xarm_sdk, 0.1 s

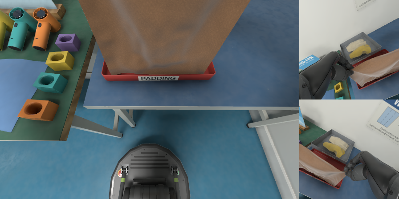R 485 -155 1084, 0 21 -98, 100 1 0, 0, tips 14 39 125, 24 47 125, 7 48 125, -10 43 56, -22 42 51. L 483 97 1083, 0 -21 -98, -100 -1 0, 0, tips 16 -42 124, 24 -49 125, 6 -45 124, -10 -43 56, -22 -42 51. Base. Head 0 45. Camera 255 0 1086, 39 0 -92, 0 -100 0
right.set_servo_cartesian([484.9, -155.5, 1083.8, -179.9, -12.1, 90.6])
right.set_gripper_position(0)
right.move_thumb(13.7, 39.2, 124.8)
right.move_index(23.8, 46.9, 124.6)
right.move_middle(6.6, 48.4, 125.2)
right.move_ring(-10.2, 43.4, 55.8)
right.move_little(-21.9, 42.1, 50.9)
left.set_servo_cartesian([482.8, 96.6, 1083.0, 180.0, -12.0, -89.4])
left.set_gripper_position(0)
left.move_thumb(16.1, -42.1, 124.4)
left.move_index(24.4, -49.4, 125.5)
left.move_middle(5.7, -45.0, 123.8)
left.move_ring(-10.0, -43.2, 56.1)
left.move_little(-21.8, -41.5, 50.9)
base.move(0.0, 0.0, 0.0)
head.move(-0.1, 44.9)

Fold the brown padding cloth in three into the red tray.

right.set_servo_cartesian([500.3, -154.8, 1077.5, -179.9, -12.1, 90.6])
right.move_thumb(20.2, 75.5, 106.1)
right.move_index(17.8, 31.4, 116.5)
right.move_middle(3.7, 31.3, 114.9)
right.move_ring(-10.3, 43.7, 55.6)
right.move_little(-21.4, 41.8, 51.4)
left.set_servo_cartesian([498.1, 97.3, 1076.8, 180.0, -12.0, -89.7])
left.set_gripper_position(4)
left.move_thumb(20.6, -80.0, 101.6)
left.move_index(17.3, -29.7, 115.5)
left.move_middle(3.8, -28.7, 113.1)
left.move_ring(-10.1, -43.4, 56.0)
left.move_little(-21.1, -40.7, 51.6)
base.move(0.0, -0.1, 0.0)
